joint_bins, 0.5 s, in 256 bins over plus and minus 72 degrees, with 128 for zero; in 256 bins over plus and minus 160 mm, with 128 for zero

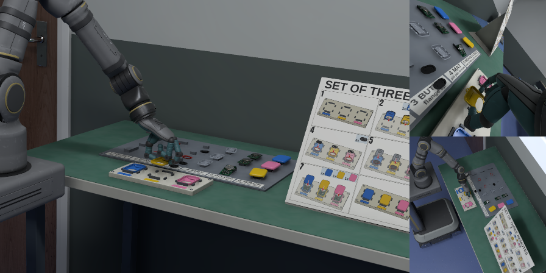R joints -7 18 -35 128 -49 31 108, 348 -248 26, -1 0 -100, -4 -100 0, 21, tips 13 16 91, 14 62 92, 5 37 55. Torso joints 484. Base. Camera -993 -1041 503, 86 44 -25, 47 -88 6

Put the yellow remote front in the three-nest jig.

128 130 125 130 124 124 132 20 128 128 128 128 128 128 128 128 128 128 128 128 128
